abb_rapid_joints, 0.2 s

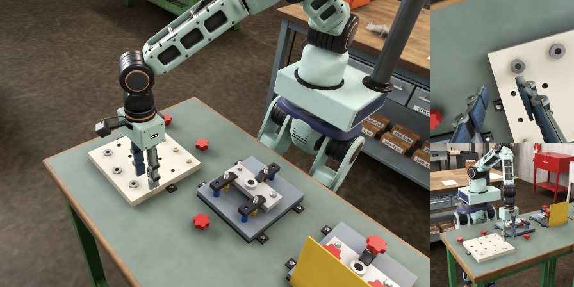R joints -12 52 -32 82 31 55 -28, 601 -85 934, -1 1 -100, -1 -100 0, 46. Torso joints 423. Base. Camera 907 434 1543, -55 -53 -65, -73 68 7
MoveAbsJ [-11.5,52.2,-31.9,82.4,31.0,54.7,-28.0], vmax, fine, tool0;
g_MoveTo 46.3;
Set_torso [422.9];
Set_base [0.0,0.0,0.0];

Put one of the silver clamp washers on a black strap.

MoveAbsJ [-8.6,54.9,-31.5,77.9,30.8,55.6,-28.7], vmax, fine, tool0;
Set_base [-0.1,0.0,0.0];
